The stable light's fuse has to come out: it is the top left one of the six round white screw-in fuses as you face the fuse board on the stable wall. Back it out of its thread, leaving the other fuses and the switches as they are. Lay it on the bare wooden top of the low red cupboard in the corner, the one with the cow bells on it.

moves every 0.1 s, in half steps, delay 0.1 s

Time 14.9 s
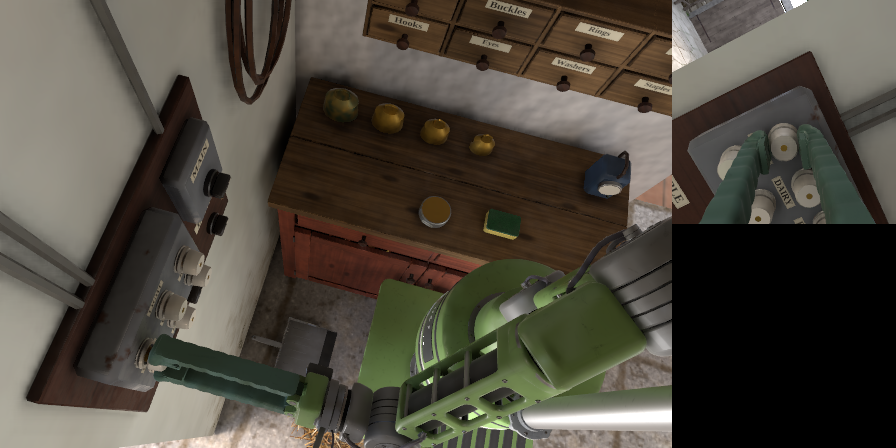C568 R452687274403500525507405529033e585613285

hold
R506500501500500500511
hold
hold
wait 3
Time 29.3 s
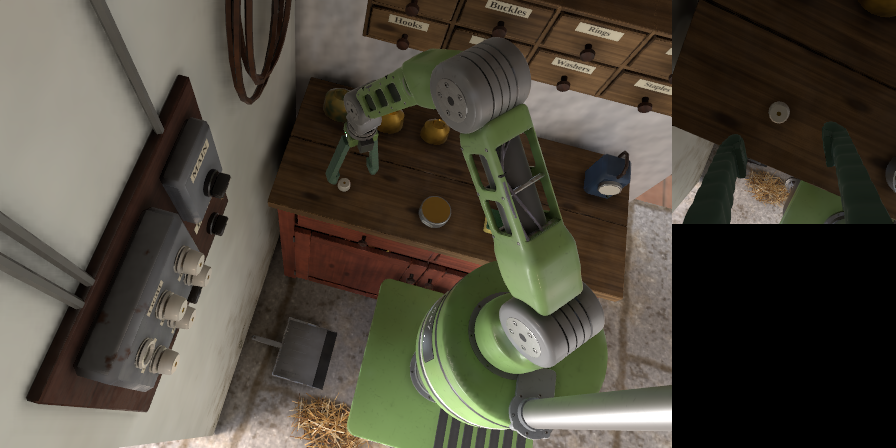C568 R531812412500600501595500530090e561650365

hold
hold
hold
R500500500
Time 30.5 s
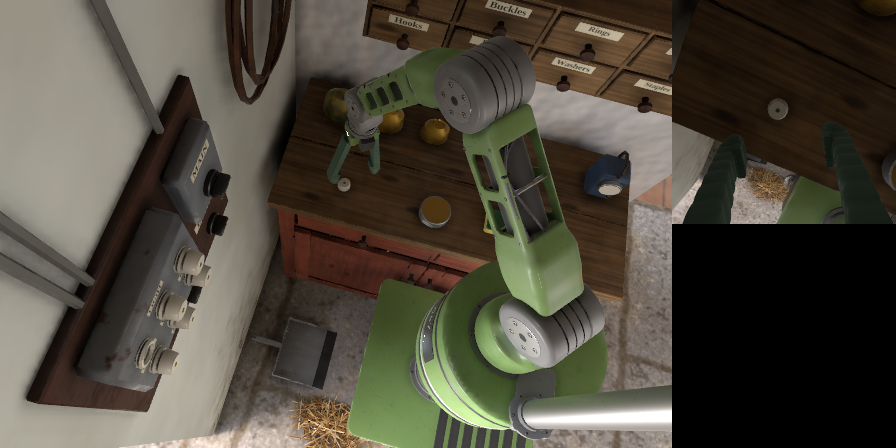C568 R531812412500600500595500530090e561650365

done
